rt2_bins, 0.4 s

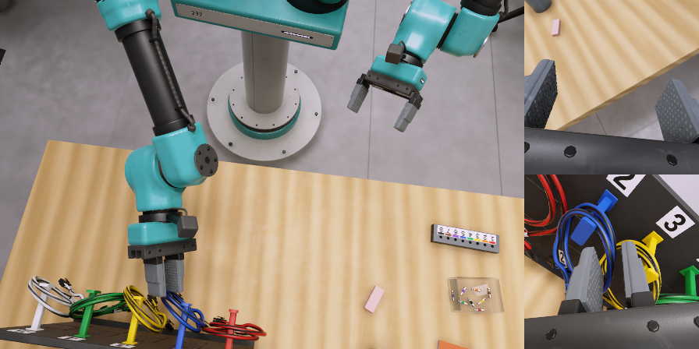R 869 44 223, 92 32 -24, 39 -62 68, 21. L 461 333 188, 87 -22 -45, -40 -83 -38, 94. Camera 861 198 868, -31 -7 -95, -24 97 0

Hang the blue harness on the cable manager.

0 83 114 131 126 131 130 94 128 128 128 128 128 128 0
